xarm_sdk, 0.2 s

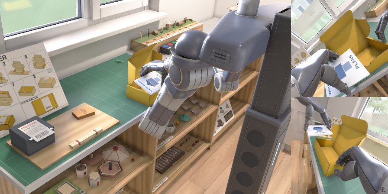R 462 -315 831, 0 50 -87, 62 68 39, 16, tips 15 32 124, 21 63 125, 4 62 125, -12 63 122, -27 65 109. L 430 -107 892, 28 -2 -96, -96 8 -28, 96, tips 14 13 122, 21 -103 125, 4 -103 126, -12 -101 121, -28 -97 106. Base. Camera -336 979 1572, 52 -69 -50, -78 -62 6
right.set_servo_cartesian([462.0, -315.0, 831.5, 155.6, -18.1, 145.6])
right.set_gripper_position(138)
right.move_thumb(14.9, 31.7, 124.3)
right.move_index(20.7, 62.5, 125.3)
right.move_middle(3.9, 62.1, 125.3)
right.move_ring(-12.3, 62.7, 121.7)
right.move_little(-27.0, 65.0, 109.3)
left.set_servo_cartesian([429.8, -107.1, 891.8, -163.9, 0.2, -94.7])
left.set_gripper_position(850)
left.move_thumb(14.1, 13.5, 122.4)
left.move_index(21.4, -102.5, 124.8)
left.move_middle(4.0, -103.0, 125.9)
left.move_ring(-12.1, -100.9, 121.5)
left.move_little(-27.6, -96.6, 106.3)
base.move(0.0, 0.0, 0.0)

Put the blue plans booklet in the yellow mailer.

right.set_servo_cartesian([462.4, -315.1, 822.7, 156.9, -18.3, 144.8])
right.set_gripper_position(117)
right.move_thumb(14.6, 31.7, 124.3)
right.move_index(19.4, 57.0, 123.9)
right.move_middle(4.0, 61.7, 124.8)
right.move_ring(-12.3, 62.9, 121.7)
right.move_little(-27.0, 64.9, 109.3)
left.set_servo_cartesian([441.5, -157.1, 891.6, -159.7, 0.3, -92.7])
left.set_gripper_position(764)
left.move_thumb(16.1, -2.5, 126.4)
left.move_index(20.9, -89.3, 127.6)
left.move_middle(3.9, -101.4, 125.4)
left.move_ring(-12.7, -98.4, 122.3)
left.move_little(-27.9, -98.2, 106.1)
base.move(-0.1, -0.1, 0.0)
